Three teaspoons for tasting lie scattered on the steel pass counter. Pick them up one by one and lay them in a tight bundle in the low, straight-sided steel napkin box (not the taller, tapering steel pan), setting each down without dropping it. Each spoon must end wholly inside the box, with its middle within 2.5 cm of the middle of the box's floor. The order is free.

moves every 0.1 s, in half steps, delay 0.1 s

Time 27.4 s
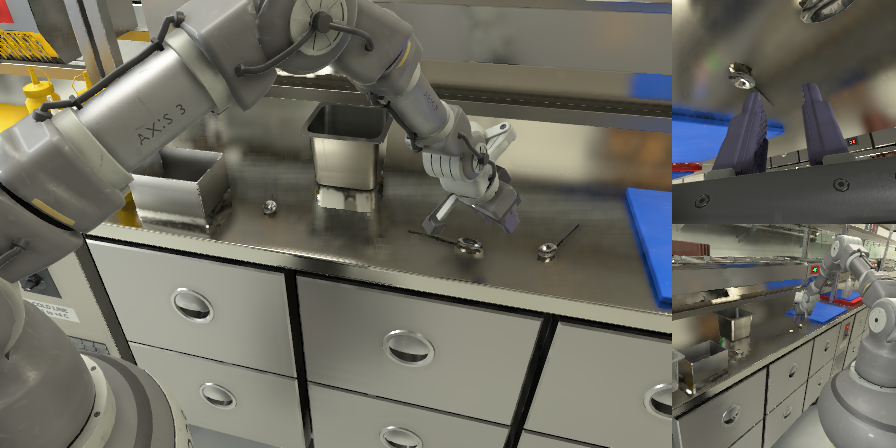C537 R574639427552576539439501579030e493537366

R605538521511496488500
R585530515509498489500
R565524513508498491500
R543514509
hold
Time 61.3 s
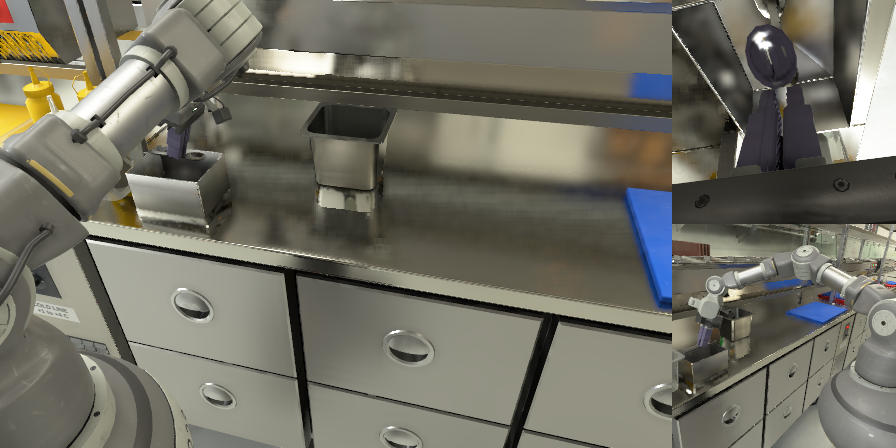C537 R418629479467594510471500404008e465546398

R498552501e503538510
R500562500
R499568498
R500566500500500500500
R500556500
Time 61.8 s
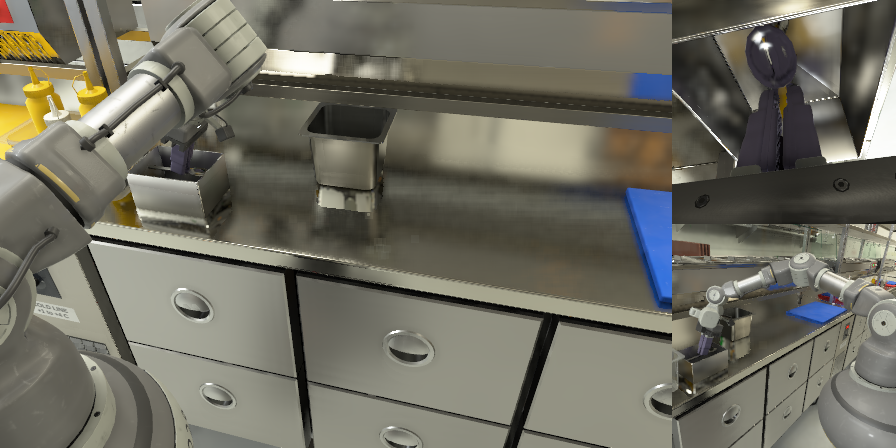C537 R418641478467594510471500404008e465554400

R500544500
R502530499
R499520498500500500510
hold
hold
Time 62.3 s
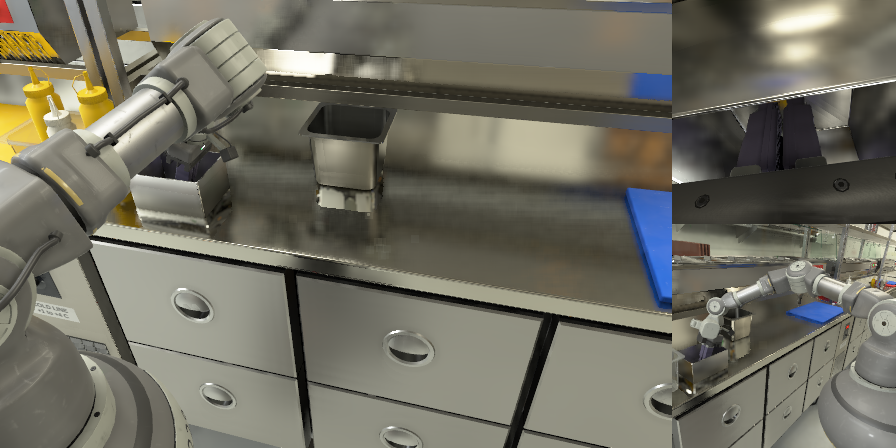C537 R418649479467594510471500404008e464558401

hold
hold
hold
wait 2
R500474500
R500446500
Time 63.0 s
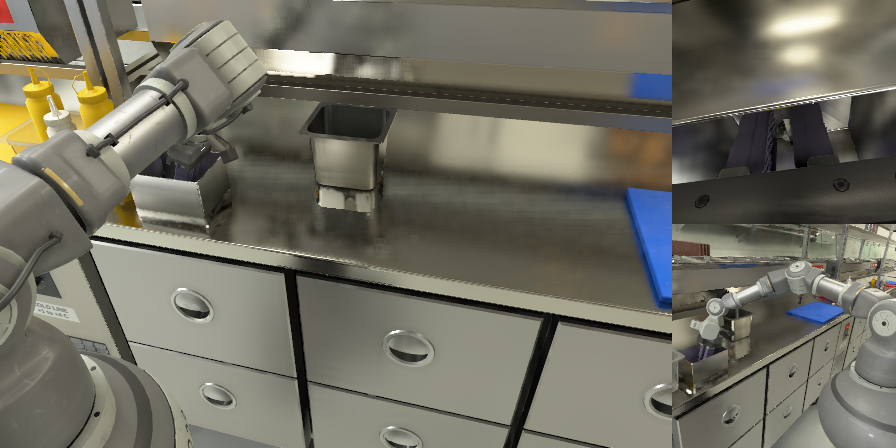C537 R418649479467594510471500404018e464559401

R500410500
R504394494
R534400481499500498500
R565420462499500498540
R594442446499500496540e564452439
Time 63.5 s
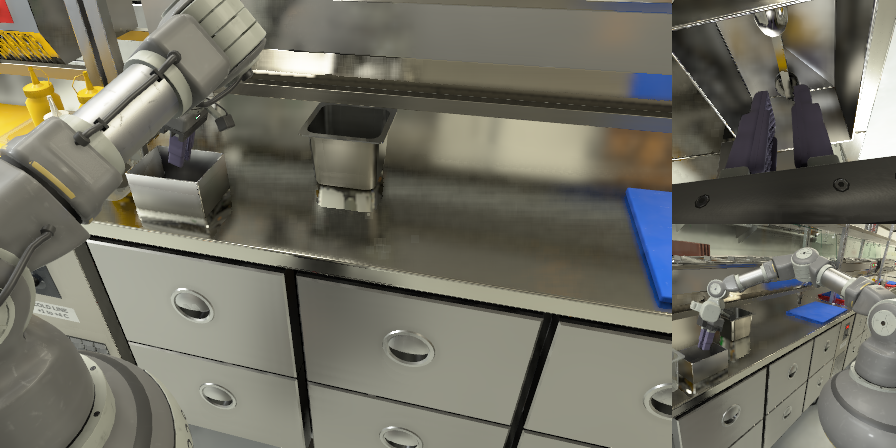C537 R422629476468594510471500404018e468544395

R603452441497500499540
R604458439497498499540
R604462439498498501540
R595466444501498502540
R585472451499500503536
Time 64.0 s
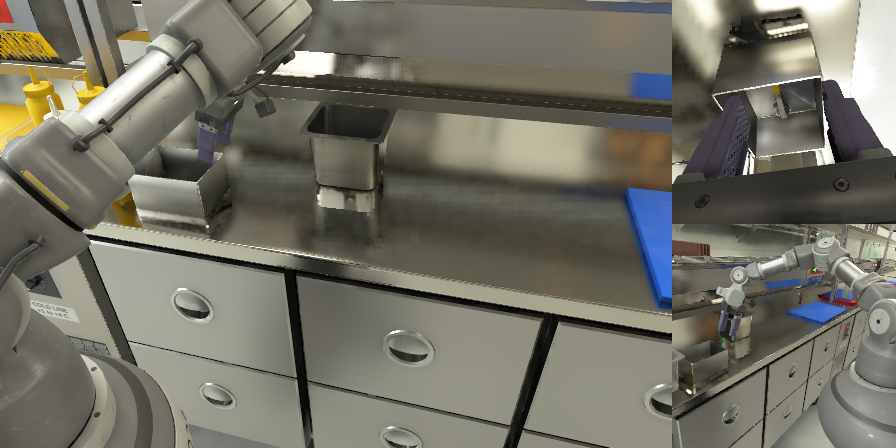C537 R443620465469594510472501404058e480537383

R565480462499500503500
R550486471499500503500
R528492483
hold
hold
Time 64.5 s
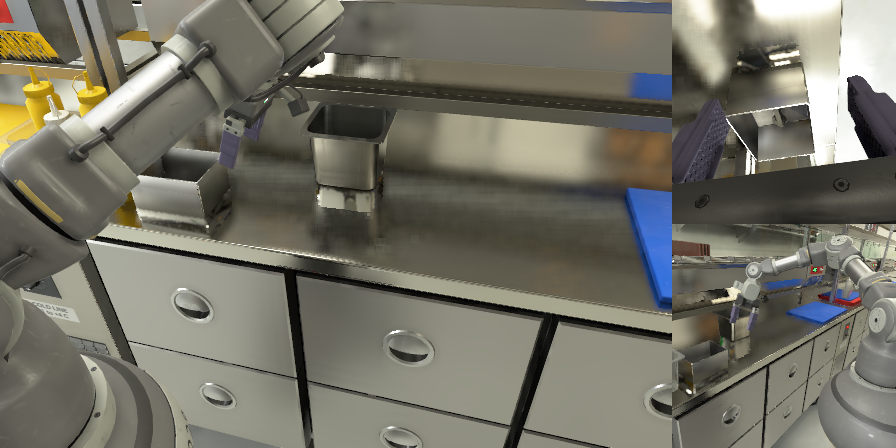C537 R455616457467594510472500404094e487534373

hold
hold
hold
hold
hold
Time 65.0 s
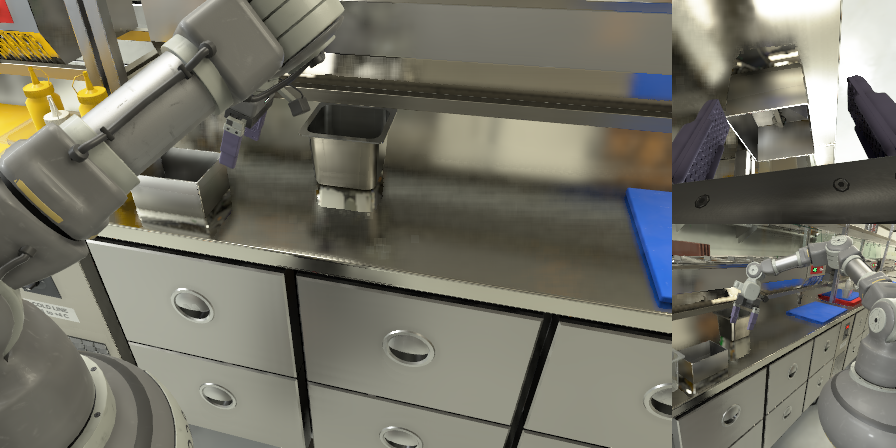C537 R455616458467594510472500404094e487534373

hold
hold
hold
hold
hold
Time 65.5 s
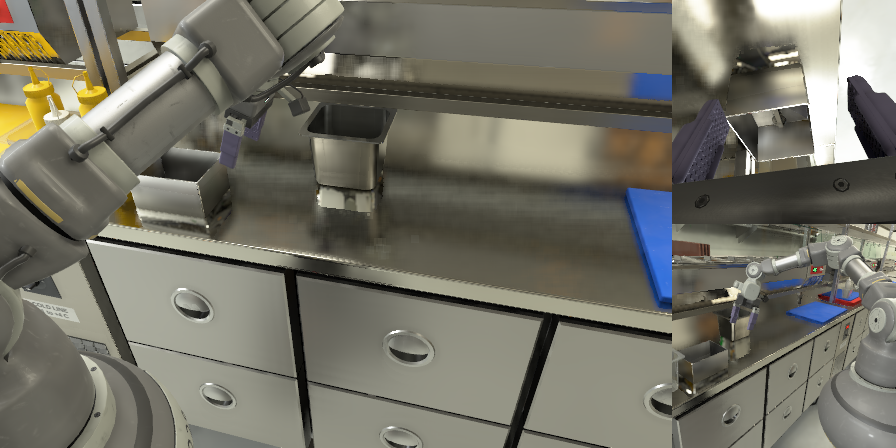C537 R455616458467594510472500404094e487534373

done
